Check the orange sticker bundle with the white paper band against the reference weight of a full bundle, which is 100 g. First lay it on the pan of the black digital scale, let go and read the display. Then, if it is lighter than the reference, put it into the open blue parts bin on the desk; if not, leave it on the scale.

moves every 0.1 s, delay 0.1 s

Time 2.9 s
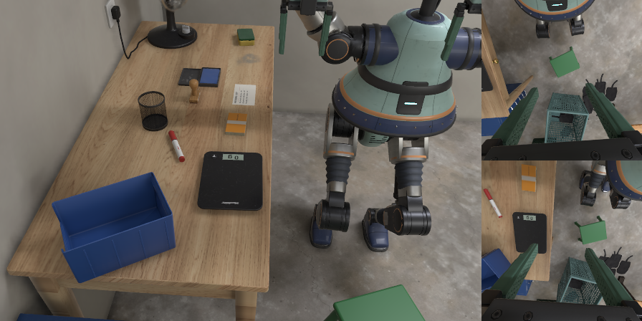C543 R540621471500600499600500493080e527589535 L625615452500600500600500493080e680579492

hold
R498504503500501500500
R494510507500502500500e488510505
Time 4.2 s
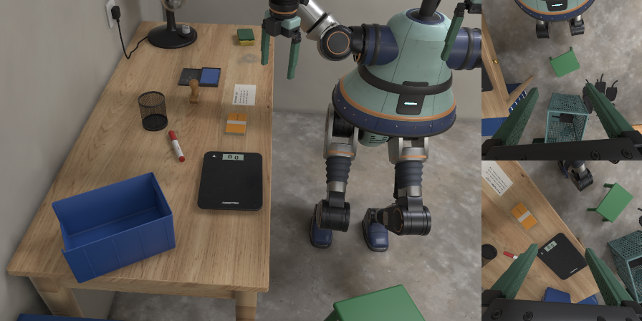C543 R527643486498600499560500420080e521601555 L625615452500600500600500493080e680579492

R490517512500528501500e506502516
R490517512500528501500e507502516
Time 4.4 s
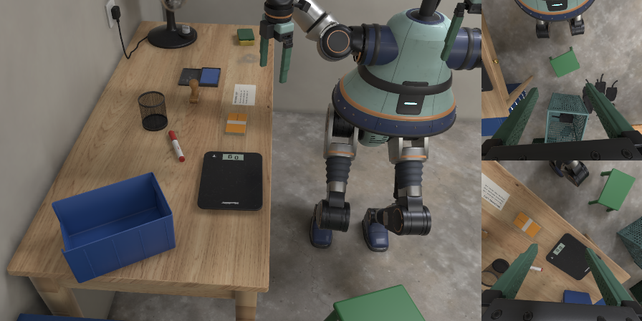C543 R525647489497600499541500409080e522602559 L625615452500600500600500493080e680579492

R490517512500528501500e500508513
R490517512500528501500e501507512
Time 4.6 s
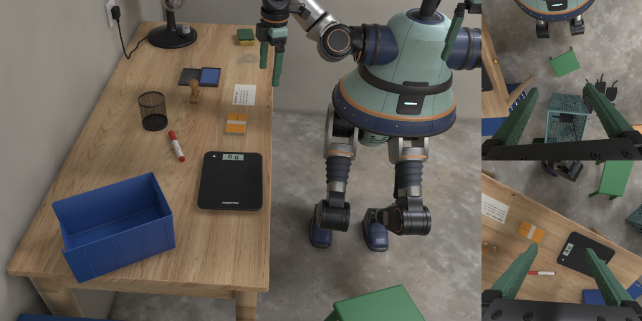C543 R523651492496600499520500402080e522604562 L625615452500600500600500493080e680579492

R490517512500528501500e501508512
R490516512500528501500e501509511
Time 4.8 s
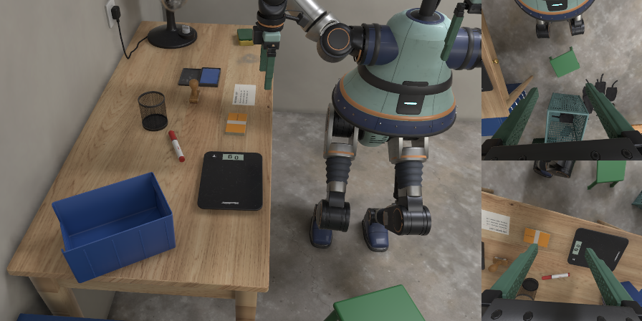C543 R521655494496600500498500400080e523605565 L625615452500600500600500493080e680579492

R489516512500528501500e498511509
R489517512501529501500e499509509
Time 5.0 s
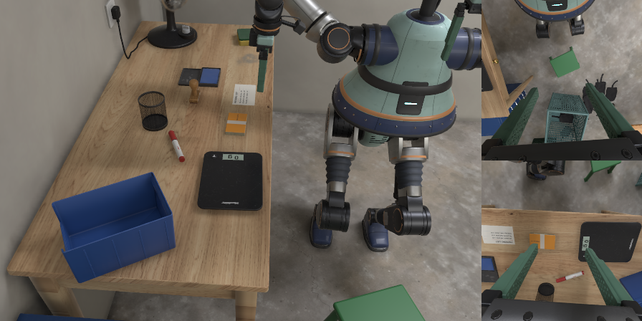C543 R518658497496600501477500403080e523608567 L625615452500600500600500493080e680579492

R490518512501529501500e499509508
R490517512501528502500e500508509
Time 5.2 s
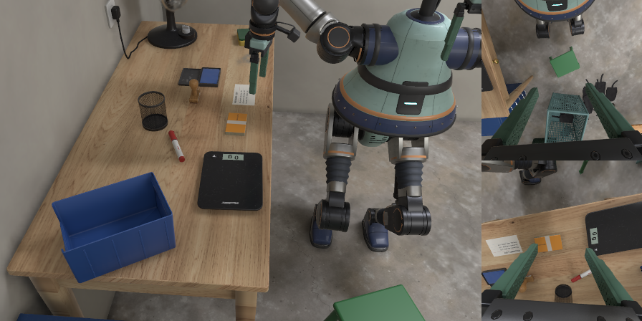C543 R516662500496600503456500410080e522610569 L625615452500600500600500493080e680579492

R490517512500528501500e499511508
R490517511500528501500e500509508
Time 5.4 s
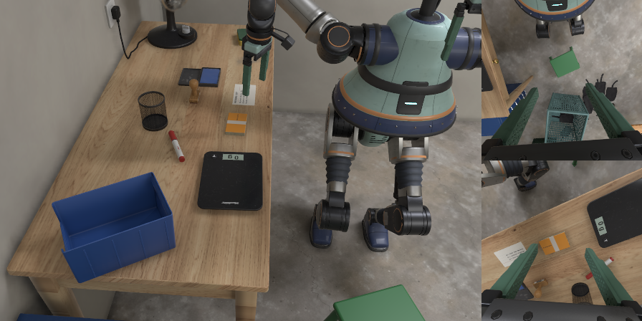C543 R514666503496600504438500422080e522612571 L625615452500600500600500493080e680579492

R490518511501528501500e502505506
R491518511501528501500e500508506
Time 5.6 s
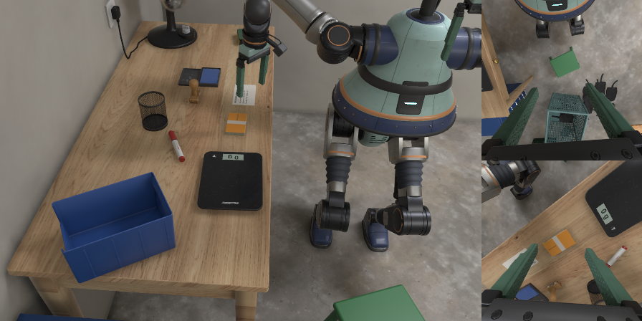C543 R512670505496600505422500437080e523613572 L625615452500600500600500493080e680579492

R491518511501528501500e501506506
R490519511501528501500e503502505
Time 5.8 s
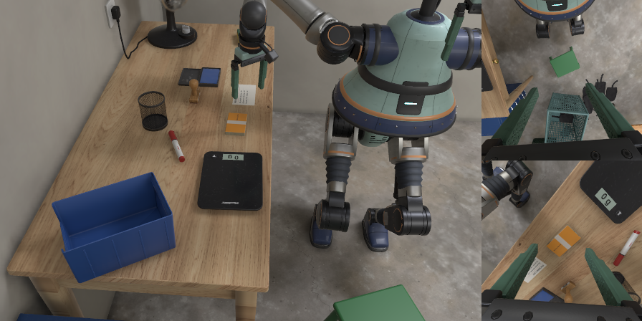C543 R510674507497600506411500455080e523615573 L625615452500600500600500493080e680579492

R490522512501528501500e501507506
R490525512501528501500e500508506
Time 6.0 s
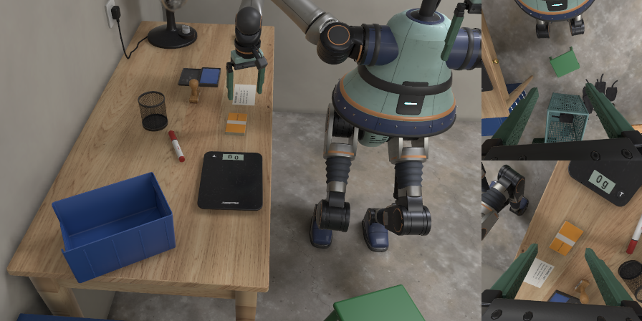C543 R507679510498600508403500475080e523616575 L625615452500600500600500493080e680579492

R489531512501524500500
R489535512500517500500
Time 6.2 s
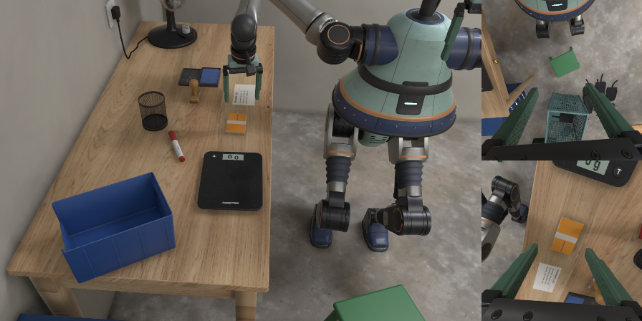C543 R505686513500600509400501495080e523617575 L625615452500600500600500493080e680579492

R492531510500509501500
R496523505500504501500
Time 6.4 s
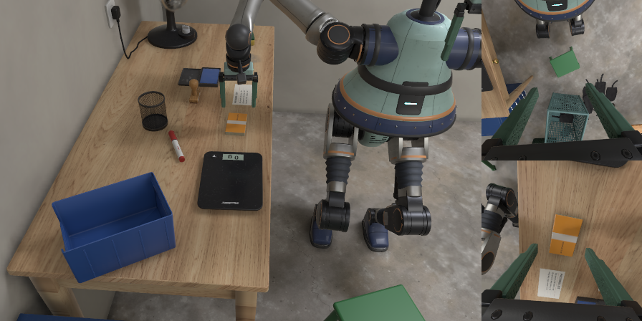C543 R503693515501600509400500503080e523618576 L625615452500600500600500493080e680579492

R499513501
hold
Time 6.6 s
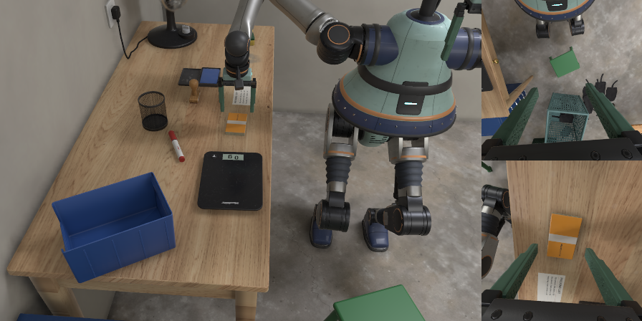C543 R503696515500600509400500504080e523618576 L625615452500600500600500493080e680579492

hold
R500501500
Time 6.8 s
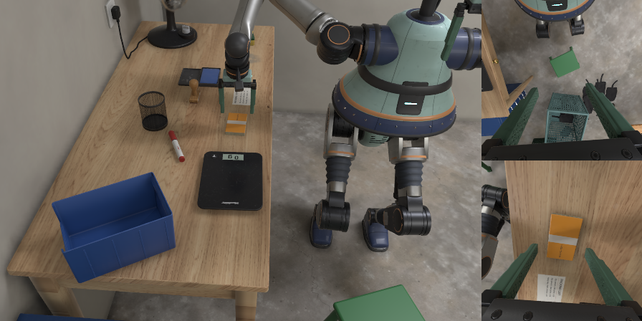C543 R503696515500600509400500504080e523618576 L625615452500600500600500493080e680579492

R500508500500501500500
R499515500500502500500
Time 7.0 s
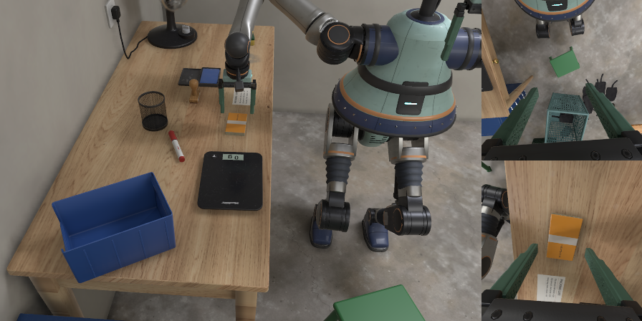C543 R503698515500600509400500504080e523618575 L625615452500600500600500493080e680579492

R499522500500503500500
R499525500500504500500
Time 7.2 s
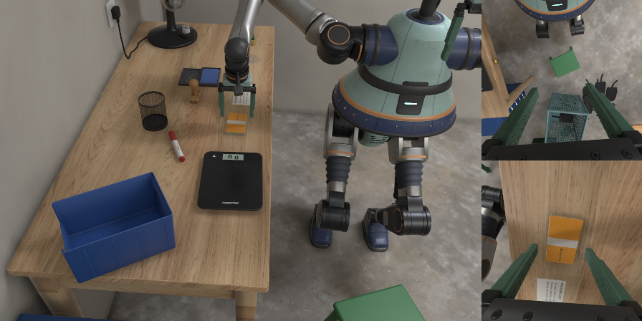C543 R503703515501600509400500507080e521619574 L625615452500600500600500493080e680579492

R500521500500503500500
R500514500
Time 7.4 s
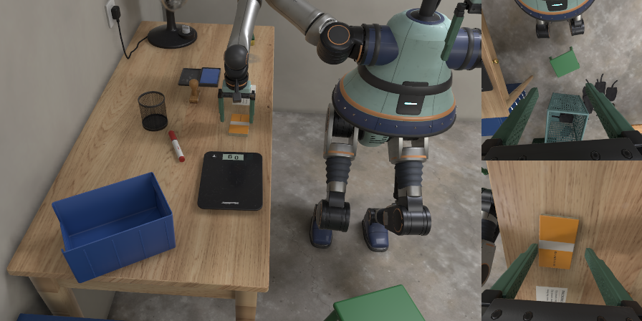C543 R503706515502600509400501508080e520619573 L625615452500600500600500493080e680579492

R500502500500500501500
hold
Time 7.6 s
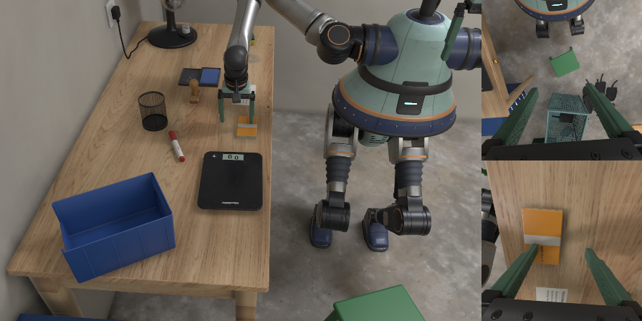C543 R503706515501600509400500509080e520619573 L625615452500600500600500493080e680579492

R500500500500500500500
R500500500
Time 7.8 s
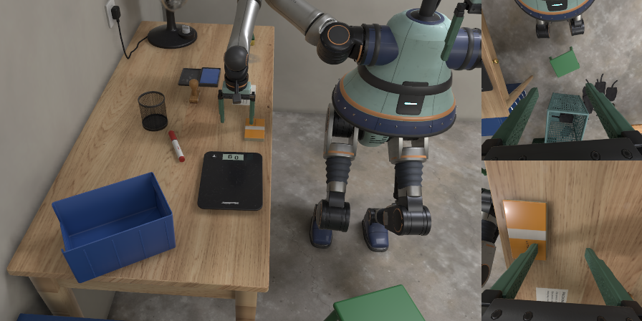C543 R503707515501600509400500509080e520619573 L625615452500600500600500493080e680579492

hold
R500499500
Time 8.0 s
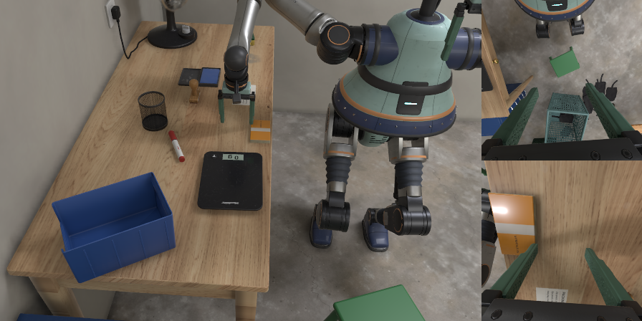C543 R503707515501600509400500509080e520619573 L625615452500600500600500493080e680579492

R500493500
R502487499
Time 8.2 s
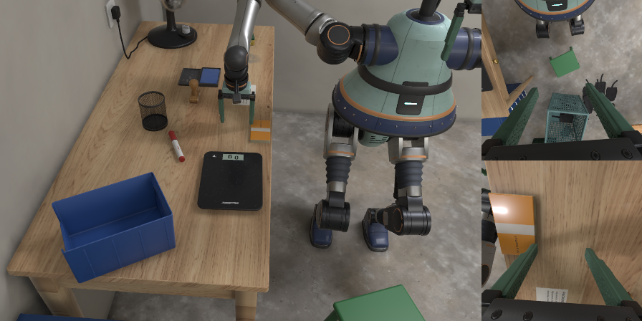C543 R503705515501600509400500509080e520619573 L625615452500600500600500493080e680579492

R507481497501500500500
R514479493503499500500
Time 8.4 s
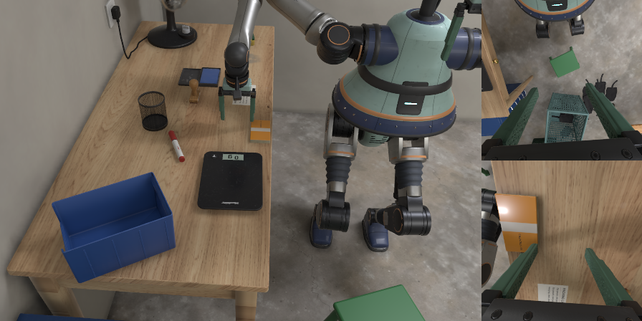C543 R504701515501600509400500509080e521618574 L625615452500600500600500493080e680579492

R526485487504498500500
R534493484505498500500
